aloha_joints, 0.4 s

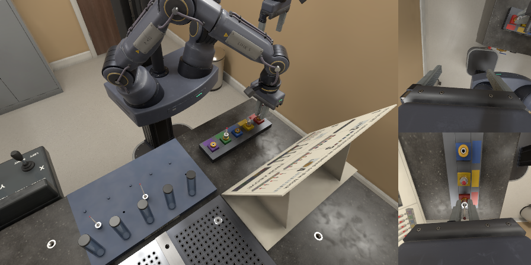R joints -44 57 -11 75 -8 61 134, 470 100 62, 0 0 -100, -100 5 0, 14. L joints -13 -10 -11 109 -22 82 5, 311 302 239, 0 0 -100, 0 -100 0, 110. Torso joints 496. Base. Camera 762 -464 664, -48 43 -77, 67 74 0
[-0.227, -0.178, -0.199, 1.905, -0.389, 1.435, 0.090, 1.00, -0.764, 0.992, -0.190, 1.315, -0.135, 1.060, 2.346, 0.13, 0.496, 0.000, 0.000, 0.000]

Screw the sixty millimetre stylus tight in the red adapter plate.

[-0.227, -0.178, -0.198, 1.904, -0.389, 1.436, 0.090, 1.00, -0.819, 1.005, -0.285, 1.315, -0.044, 1.054, 2.673, 0.27, 0.496, 0.000, 0.000, 0.000]
